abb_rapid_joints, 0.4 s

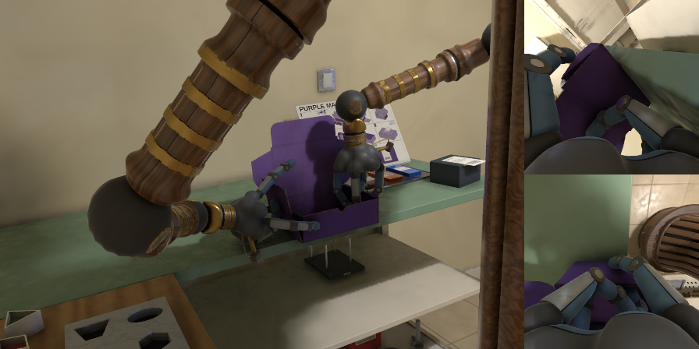R joints 38 72 -112 103 65 -79 -62, 594 -139 881, 0 -9 -100, -69 72 -7, 0, tips 0 33 106, 8 -2 177, -2 29 180, -29 2 180. L joints 71 44 -108 84 127 -54 -96, 599 81 894, 9 -96 -26, -8 25 -97, 85, tips 0 -37 111, 93 1 178, -8 -141 159, -91 -5 178. Torso joints 467. Base. Camera -370 563 1299, 89 -38 -25, -41 -91 -9
T_ROB_R: MoveAbsJ [38.4,72.4,-112.3,103.3,65.1,-78.7,-61.8], vmax, fine, tool0;
T_ROB_R: g_MoveTo 0.0;
T_ROB_R: Set_thumb [0.0,33.3,106.3];
T_ROB_R: Set_index [7.6,-1.6,177.4];
T_ROB_R: Set_middle [-2.1,28.7,179.9];
T_ROB_R: Set_ring [-29.2,2.2,180.2];
T_ROB_L: MoveAbsJ [70.6,43.7,-107.7,84.1,126.8,-53.8,-96.3], vmax, fine, tool0;
T_ROB_L: g_MoveTo 84.6;
T_ROB_L: Set_thumb [0.0,-37.2,110.8];
T_ROB_L: Set_index [92.6,0.9,177.6];
T_ROB_L: Set_middle [-7.8,-141.4,159.3];
T_ROB_L: Set_ring [-90.7,-4.7,178.5];
Set_torso [467.2];
Set_base [0.0,0.0,0.0];

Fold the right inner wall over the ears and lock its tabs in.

T_ROB_R: MoveAbsJ [38.0,71.3,-113.4,102.0,64.0,-77.7,-61.8], vmax, fine, tool0;
T_ROB_R: Set_thumb [0.0,31.6,130.1];
T_ROB_R: Set_index [7.3,3.0,176.7];
T_ROB_R: Set_middle [-0.8,27.8,179.4];
T_ROB_R: Set_ring [-27.3,0.3,179.4];
T_ROB_L: MoveAbsJ [70.2,43.9,-107.5,84.1,126.9,-53.8,-96.1], vmax, fine, tool0;
T_ROB_L: g_MoveTo 79.4;
T_ROB_L: Set_thumb [0.0,-37.1,110.9];
T_ROB_L: Set_index [92.9,0.9,177.7];
T_ROB_L: Set_middle [5.9,-136.2,162.3];
T_ROB_L: Set_ring [-91.0,-4.7,178.6];
Set_torso [465.1];
Set_base [0.0,0.2,0.0];
